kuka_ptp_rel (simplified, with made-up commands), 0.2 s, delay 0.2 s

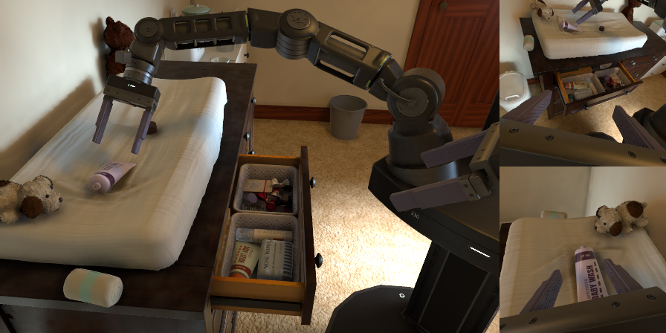R joints -111 -50 -124 47 -17 67 91, 611 -584 308, 61 32 -72, 66 -71 24, 76. L joints -35 -8 -17 126 29 50 103, 387 -15 427, 12 -74 -67, -98 -20 5, 110. Torso joints 578. Camera 852 166 746, -53 -63 -56, -77 64 0

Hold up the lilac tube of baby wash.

R: PTP_REL {A1 -0.27, A2 -0.23, A3 0.11, A4 -0.37, A5 -0.30, A6 0.12, A7 0.12}
